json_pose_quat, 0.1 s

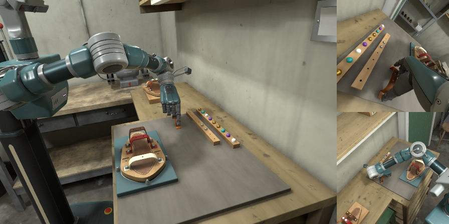R 578 -9 37, 1 0 -100, 15 -99 1, 67, tips 15 -9 124, 15 102 125, 6 44 74, -10 40 66, -22 39 59. Base. Camera 559 -780 415, -1 91 -41, 100 -2 -8
{"arm": {"position": [0.578, -0.009, 0.037], "rotation": [0.002, 0.997, 0.076, 0.004], "gripper": 0.067, "thumb": [0.015, -0.009, 0.124], "index": [0.015, 0.102, 0.125], "middle": [0.006, 0.044, 0.074], "ring": [-0.010, 0.040, 0.066], "little": [-0.022, 0.039, 0.059]}, "base": [0.000, 0.000, 0.000]}

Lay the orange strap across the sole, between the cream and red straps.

{"arm": {"position": [0.579, -0.009, 0.037], "gripper": 0.066, "thumb": [0.015, -0.007, 0.124], "index": [0.015, 0.101, 0.125], "middle": [0.007, 0.043, 0.074], "ring": [-0.010, 0.041, 0.066], "little": [-0.021, 0.039, 0.059]}}
